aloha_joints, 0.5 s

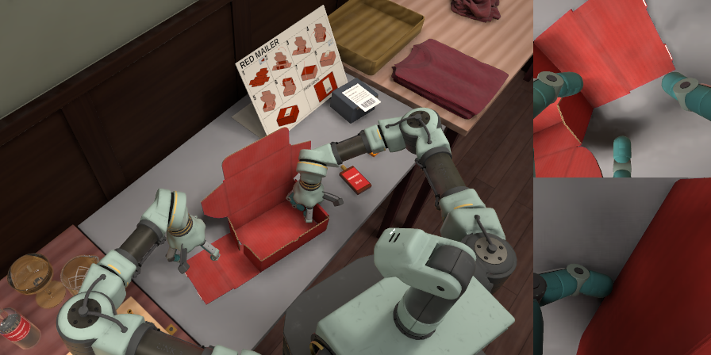R joints 87 31 -112 96 -117 78 134, 499 -159 0, 0 1 -100, 0 100 1, 12, tips 0 -17 132, 8 6 130, -13 8 130. L joints 95 45 -101 104 -110 87 123, 496 192 125, 2 -17 -99, 0 99 -17, 75, tips 0 46 147, 39 -23 147, -40 -23 147. Torso joints 332. Base. Camera -65 337 1185, 50 -32 -81, -54 -84 0
[1.661, 0.778, -1.754, 1.818, -1.913, 1.524, 2.147, 0.53, 0.000, 0.046, 0.147, 0.039, -0.023, 0.147, -0.040, -0.023, 0.147, 1.525, 0.548, -1.961, 1.681, -2.047, 1.360, 2.341, 0.09, 0.000, -0.017, 0.132, 0.008, 0.006, 0.130, -0.013, 0.008, 0.130, 0.332, 0.000, 0.000, 0.000]

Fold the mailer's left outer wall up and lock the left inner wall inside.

[1.604, 0.820, -1.754, 1.853, -1.932, 1.475, 2.182, 0.33, 0.000, 0.031, 0.132, 0.026, -0.015, 0.132, -0.026, -0.015, 0.133, 1.516, 0.548, -1.965, 1.673, -2.050, 1.355, 2.340, 0.10, 0.000, -0.016, 0.132, 0.009, 0.006, 0.132, -0.015, 0.008, 0.133, 0.332, 0.000, 0.000, 0.000]
